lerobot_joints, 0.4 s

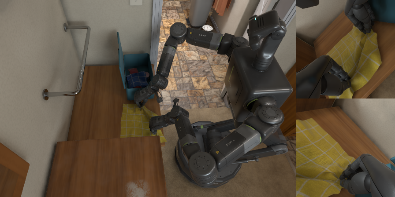R joints 99 23 -117 96 46 -55 84, 563 -60 33, 1 -5 -100, 98 18 0, 0, tips 16 43 124, 21 53 126, 3 47 125, -13 47 122, -27 49 109. L joints 86 37 -105 117 33 -71 89, 470 88 25, 0 0 -100, -99 12 0, 0, tips 15 -44 124, 19 -56 127, 4 -50 126, -13 -47 122, -28 -49 109. Torso joints 198. Base. Camera 544 628 1021, -2 -60 -80, -100 -1 3
{"right_j1.pos": 99.4, "right_j2.pos": 23.5, "right_j3.pos": -116.7, "right_j4.pos": 95.9, "right_j5.pos": 46.0, "right_j6.pos": -55.0, "right_j7.pos": 83.6, "right_grip.pos": 0, "right_thumb_x.pos": 15.5, "right_thumb_y.pos": 42.8, "right_thumb_z.pos": 124.3, "right_index_x.pos": 21.3, "right_index_y.pos": 53.0, "right_index_z.pos": 126.3, "right_middle_x.pos": 2.7, "right_middle_y.pos": 47.0, "right_middle_z.pos": 125.4, "right_ring_x.pos": -12.6, "right_ring_y.pos": 46.8, "right_ring_z.pos": 121.7, "right_little_x.pos": -27.1, "right_little_y.pos": 48.9, "right_little_z.pos": 109.3, "left_j1.pos": 86.3, "left_j2.pos": 36.7, "left_j3.pos": -104.7, "left_j4.pos": 117.1, "left_j5.pos": 32.7, "left_j6.pos": -70.7, "left_j7.pos": 88.9, "left_grip.pos": 0, "left_thumb_x.pos": 15.3, "left_thumb_y.pos": -43.6, "left_thumb_z.pos": 124.2, "left_index_x.pos": 18.9, "left_index_y.pos": -55.7, "left_index_z.pos": 127.0, "left_middle_x.pos": 4.2, "left_middle_y.pos": -49.9, "left_middle_z.pos": 126.0, "left_ring_x.pos": -12.7, "left_ring_y.pos": -46.8, "left_ring_z.pos": 121.6, "left_little_x.pos": -27.6, "left_little_y.pos": -49.2, "left_little_z.pos": 109.1, "t1.pos": 197.7, "forward.pos": 0.0, "left.pos": 0.0, "turn_left.pos": 0.0}

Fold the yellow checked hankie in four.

{"right_j1.pos": 99.7, "right_j2.pos": 23.6, "right_j3.pos": -117.4, "right_j4.pos": 97.0, "right_j5.pos": 45.4, "right_j6.pos": -55.6, "right_j7.pos": 85.2, "right_grip.pos": 0, "right_thumb_x.pos": 18.4, "right_thumb_y.pos": 68.6, "right_thumb_z.pos": 112.3, "right_index_x.pos": 19.6, "right_index_y.pos": 36.6, "right_index_z.pos": 119.4, "right_middle_x.pos": 4.6, "right_middle_y.pos": 39.5, "right_middle_z.pos": 121.1, "right_ring_x.pos": -12.6, "right_ring_y.pos": 47.4, "right_ring_z.pos": 121.7, "right_little_x.pos": -27.0, "right_little_y.pos": 48.8, "right_little_z.pos": 109.3, "left_j1.pos": 86.3, "left_j2.pos": 36.7, "left_j3.pos": -104.8, "left_j4.pos": 117.1, "left_j5.pos": 32.7, "left_j6.pos": -70.7, "left_j7.pos": 88.9, "left_grip.pos": 0, "left_thumb_x.pos": 18.4, "left_thumb_y.pos": -69.1, "left_thumb_z.pos": 111.9, "left_index_x.pos": 19.5, "left_index_y.pos": -34.9, "left_index_z.pos": 118.7, "left_middle_x.pos": 4.7, "left_middle_y.pos": -41.3, "left_middle_z.pos": 121.7, "left_ring_x.pos": -12.6, "left_ring_y.pos": -47.0, "left_ring_z.pos": 121.6, "left_little_x.pos": -27.5, "left_little_y.pos": -49.4, "left_little_z.pos": 109.1, "t1.pos": 197.7, "forward.pos": 0.0, "left.pos": 0.0, "turn_left.pos": 0.0}
